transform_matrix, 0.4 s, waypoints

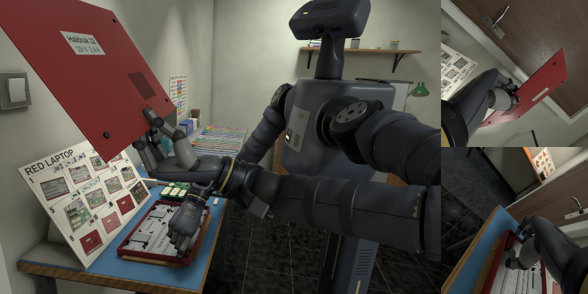R 436 86 23, 26 2 -97, 28 95 9, 23, tips 16 20 107, 17 73 108, 6 45 63, -10 42 56, -22 42 51. L 482 320 443, 49 -14 86, -86 3 50, 0, tips 15 -41 124, 22 -53 125, 2 -51 125, -11 -49 118, -28 -53 108. Base. Camera 416 723 522, -11 -95 -29, -99 10 4
right matrix: -0.924 0.283 0.257 0.436 0.298 0.955 0.017 0.086 -0.240 0.092 -0.966 0.023; gripper: 0.023; thumb: 0.016 0.020 0.107; index: 0.017 0.073 0.108; middle: 0.006 0.045 0.063; ring: -0.010 0.042 0.056; little: -0.022 0.042 0.051
left matrix: 0.092 -0.865 0.493 0.482 0.990 0.028 -0.136 0.320 0.104 0.501 0.859 0.443; gripper: 0.000; thumb: 0.015 -0.041 0.124; index: 0.022 -0.053 0.125; middle: 0.002 -0.051 0.125; ring: -0.011 -0.049 0.118; little: -0.028 -0.053 0.108
base: 0.000 0.000 0.000

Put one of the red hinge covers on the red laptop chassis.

right matrix: -0.924 0.284 0.257 0.436 0.298 0.954 0.017 0.086 -0.241 0.092 -0.966 0.029; gripper: 0.022; thumb: 0.016 0.021 0.107; index: 0.016 0.074 0.108; middle: 0.006 0.045 0.069; ring: -0.010 0.041 0.060; little: -0.022 0.041 0.054
left matrix: 0.092 -0.866 0.492 0.482 0.990 0.028 -0.136 0.320 0.104 0.499 0.860 0.443; thumb: 0.016 -0.080 0.100; index: 0.019 -0.033 0.115; middle: 0.005 -0.038 0.118; ring: -0.011 -0.047 0.117
base: 0.000 0.000 -0.001
